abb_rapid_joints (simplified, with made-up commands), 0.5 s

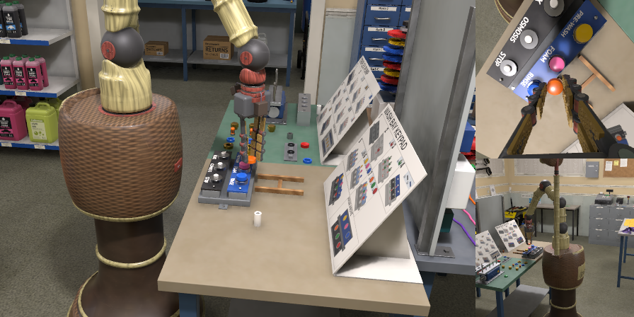R joints 16 3 39 104 0 33 23, 473 -130 935, 1 -1 -100, 62 78 0, 28. Torso joints 243. Base. Camera 736 -1305 1498, -22 87 -43, 97 26 2
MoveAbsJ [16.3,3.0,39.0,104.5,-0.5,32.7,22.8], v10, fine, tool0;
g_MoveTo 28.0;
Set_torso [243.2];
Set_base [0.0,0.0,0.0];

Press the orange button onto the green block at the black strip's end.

MoveAbsJ [8.1,-8.9,42.3,119.4,0.9,27.1,21.4], v300, fine, tool0;
g_MoveTo 0.9;
Set_base [-0.1,0.0,0.0];
